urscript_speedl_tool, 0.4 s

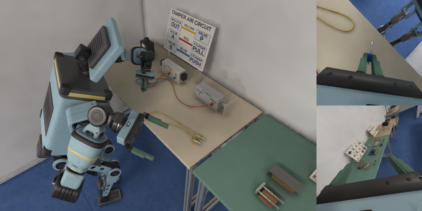R -28 609 456, 90 26 -35, -40 19 -89, 110. L -136 970 1144, -15 90 -41, -94 0 33, 13. Base. Camera 1065, -3 70 71, 100 4 0

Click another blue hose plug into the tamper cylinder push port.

speedl(in_tool([0.000, 0.000, 0.000, 0.00, 0.00, 0.00]), a=5) # right
rq_move(0) # right
speedl(in_tool([0.000, 0.000, 0.000, 0.00, 0.00, 0.00]), a=5) # left
rq_move(255) # left
set_base([0.066, -0.142, 0.122])
